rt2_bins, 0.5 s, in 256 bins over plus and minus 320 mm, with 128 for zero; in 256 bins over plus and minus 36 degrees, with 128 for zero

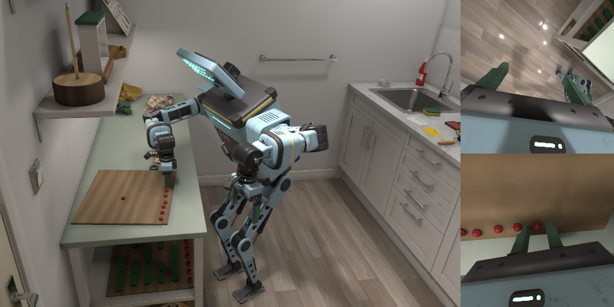R 464 26 31, 0 -1 -100, -39 -92 1, 32. L 428 579 214, 0 0 -100, 0 -100 0, 110. Base. Camera 1058 1417 977, -49 -73 -47, -84 54 4

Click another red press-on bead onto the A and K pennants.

0 128 128 125 128 128 128 180 128 128 128 128 128 128 0 128 128 128
